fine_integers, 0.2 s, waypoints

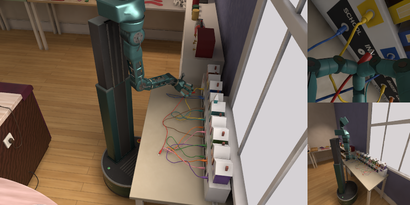R 263 418 117, 72 44 -54, 68 -60 42, 1, tips 0 -10 137, 5 3 134, -9 5 137. Base. Camera 939 -867 1309, -47 57 -67, 77 64 2
26262,41756,11654,-23613,-13982,-15089,73,0,-1010,13720,459,265,13430,-919,530,13734,0,0,0

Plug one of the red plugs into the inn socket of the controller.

27528,42154,8426,-24150,-15017,-13539,0,0,26,12964,-531,-329,12647,455,-254,12521,21,0,-1
